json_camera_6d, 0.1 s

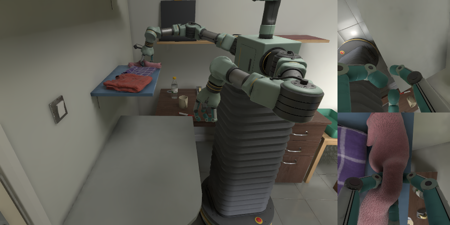R -183 -370 1477, -27 69 67, 49 -50 72, 26, tips 0 -24 147, 17 10 147, -17 10 147. L 132 25 842, -26 77 59, -96 -14 -24, 10, tips 0 0 146, 16 -10 108, -17 -10 108. Base. Camera 1543, -2 -88 -48
{"right": {"position": [-0.183, -0.370, 1.477], "rotation": [-0.829, -0.521, 0.202, 0.488, -0.499, 0.716], "gripper": 0.026, "thumb": [0.000, -0.024, 0.147], "index": [0.017, 0.010, 0.147], "middle": [-0.017, 0.010, 0.147]}, "left": {"position": [0.132, 0.025, 0.842], "rotation": [0.102, 0.624, -0.775, -0.961, -0.141, -0.240], "gripper": 0.010, "thumb": [0.000, 0.000, 0.146], "index": [0.016, -0.010, 0.108], "middle": [-0.017, -0.010, 0.108]}, "base": [0.000, 0.000, 0.000]}

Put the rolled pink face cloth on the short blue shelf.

{"right": {"position": [-0.190, -0.371, 1.478], "rotation": [-0.827, -0.531, 0.184, 0.482, -0.502, 0.718], "gripper": 0.025, "thumb": [0.000, -0.022, 0.147], "index": [0.016, 0.009, 0.147], "middle": [-0.017, 0.010, 0.146]}, "left": {"position": [0.132, 0.025, 0.842], "rotation": [0.102, 0.624, -0.775, -0.961, -0.141, -0.240], "gripper": 0.010, "thumb": [0.000, 0.000, 0.147], "index": [0.016, -0.010, 0.108], "middle": [-0.016, -0.010, 0.109]}, "base": [0.000, 0.000, 0.000]}
